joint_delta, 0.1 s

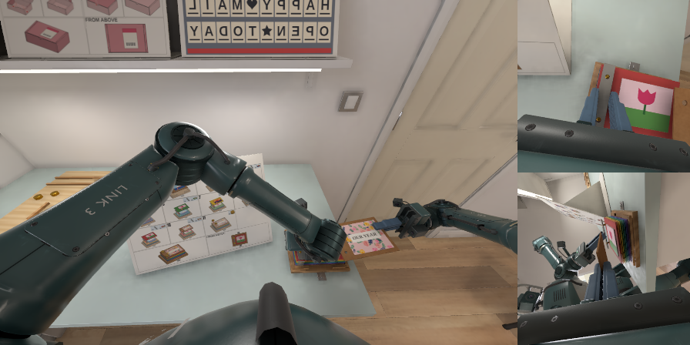R joints 69 50 -116 41 3 105 -42, 438 -331 101, -19 97 -15, 2 -15 -99, 2. L joints 93 -12 -119 95 -117 75 123, 400 -96 69, 49 6 -87, 11 -99 -1, 18. Torso joints 437. Base. Head 4 39. Camera 115 6 556, 78 5 -63, 7 -100 0

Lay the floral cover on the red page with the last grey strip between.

R500500500500500500500499 L495499496497495498502491 E500499
